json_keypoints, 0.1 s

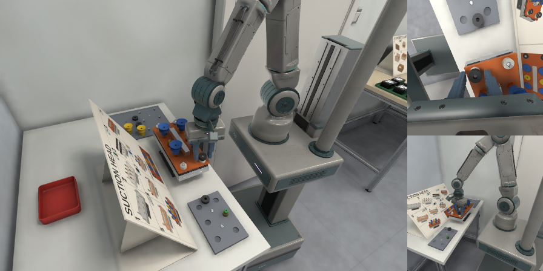R 379 100 111, 0 0 -100, 100 -6 0, 35. Base. Camera 586 590 621, -30 -72 -63, -94 33 7
{"arm": {"points": [378.7, 99.3, 230.7, 351.4, 101.3, 110.7, 406.0, 98.2, 110.7]}, "base": [0.0, 0.0, 0.000]}

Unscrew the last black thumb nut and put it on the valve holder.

{"arm": {"points": [378.5, 99.5, 230.8, 355.9, 114.8, 110.8, 401.6, 84.8, 110.8]}}
